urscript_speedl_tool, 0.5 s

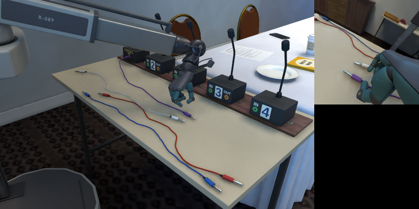R 103 513 904, 16 97 -20, -77 0 -64, 11, tips 17 27 104, 18 68 105, 6 36 87, -8 31 78, -18 32 70. Base. Camera 549, 0 49 87, 100 1 0

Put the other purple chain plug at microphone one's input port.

speedl(in_tool([0.006, 0.002, 0.070, -0.01, 0.00, 0.03]), a=5)
rq_move(249)
set_thumb([0.001, 0.011, -0.001])
set_index([0.003, -0.017, -0.003])
set_middle([0.000, 0.000, 0.000])
set_ring([0.000, 0.000, 0.000])
set_little([0.000, 0.000, 0.000])
set_base([0.000, 0.000, 0.000])
